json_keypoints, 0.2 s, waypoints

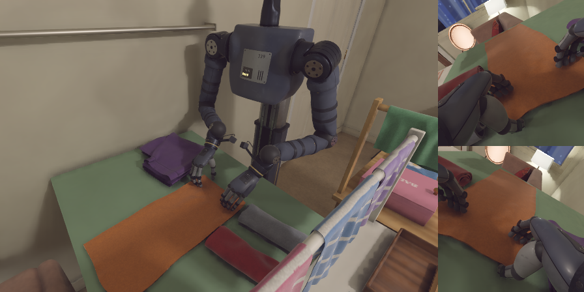R 377 -16 819, 12 24 -96, 99 -7 11, 60, tips 15 8 124, 21 83 125, 4 84 125, -13 84 122, -27 84 111. L 388 122 819, 9 -25 -96, -99 8 -11, 61, tips 15 -8 124, 21 -85 125, 4 -84 125, -12 -85 122, -28 -86 109. Base. Camera 909 485 1441, -66 -54 -53, -65 76 3
{"right": {"points": [361.9, -45.1, 934.6, 337.2, -13.4, 814.6, 416.6, -19.3, 823.4], "thumb": [14.8, 8.5, 124.2], "index": [21.2, 83.3, 125.0], "middle": [3.8, 83.9, 125.3], "ring": [-12.9, 84.1, 121.7], "little": [-27.0, 83.9, 110.6]}, "left": {"points": [377.8, 152.7, 934.6, 348.1, 125.6, 814.5, 428.5, 119.1, 823.5], "thumb": [14.8, -8.4, 124.2], "index": [21.0, -84.7, 125.5], "middle": [4.0, -84.3, 125.4], "ring": [-12.0, -84.7, 121.6], "little": [-27.7, -85.9, 108.8]}, "base": [0.0, 0.0, 0.000]}

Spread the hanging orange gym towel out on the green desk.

{"right": {"points": [362.6, -45.2, 930.5, 356.3, -15.1, 812.3, 401.3, -18.5, 817.8], "thumb": [16.8, 38.5, 120.2], "index": [20.2, 68.3, 124.0], "middle": [3.8, 76.9, 124.3], "ring": [-12.9, 80.8, 121.7], "little": [-27.2, 82.7, 108.9]}, "left": {"points": [378.0, 152.8, 930.5, 366.5, 124.5, 812.0, 413.3, 120.7, 817.8], "thumb": [16.8, -37.4, 120.2], "index": [21.0, -70.7, 124.5], "middle": [4.0, -76.3, 124.4], "ring": [-13.0, -80.9, 121.6], "little": [-27.7, -82.7, 108.8]}}
